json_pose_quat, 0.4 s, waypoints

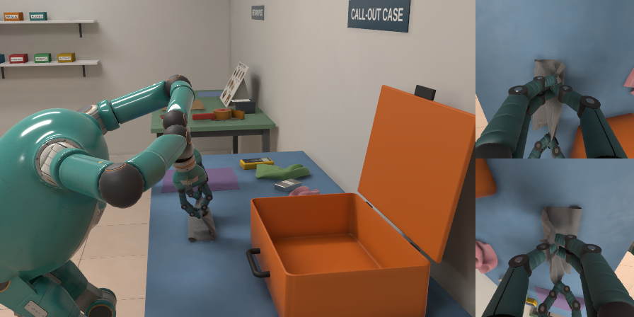R 434 -201 877, 25 20 -95, -97 3 -25, 0, tips 0 -5 146, 12 6 147, -12 7 147. L 437 -54 877, 25 -1 -97, 97 1 25, 0, tips 0 3 146, 12 -5 147, -12 -4 147. Base. Camera 346 -1591 1419, 13 95 -27, 99 -14 -1
{"right": {"position": [0.434, -0.201, 0.877], "rotation": [0.160, -0.695, 0.701, -0.017], "gripper": 0.000, "thumb": [0.000, -0.005, 0.146], "index": [0.012, 0.006, 0.147], "middle": [-0.012, 0.007, 0.147]}, "left": {"position": [0.437, -0.054, 0.877], "rotation": [0.095, 0.698, 0.704, 0.087], "gripper": 0.000, "thumb": [0.000, 0.003, 0.146], "index": [0.012, -0.005, 0.147], "middle": [-0.012, -0.004, 0.147]}, "base": [0.000, 0.000, 0.000]}

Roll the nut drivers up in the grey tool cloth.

{"right": {"position": [0.434, -0.202, 0.876], "rotation": [0.159, -0.694, 0.702, -0.017], "thumb": [0.000, 0.019, 0.132], "index": [0.012, -0.012, 0.138], "middle": [-0.012, -0.012, 0.138]}, "left": {"position": [0.437, -0.053, 0.877], "rotation": [0.092, 0.697, 0.705, 0.089], "thumb": [0.000, -0.019, 0.133], "index": [0.012, 0.013, 0.138], "middle": [-0.012, 0.013, 0.137]}}
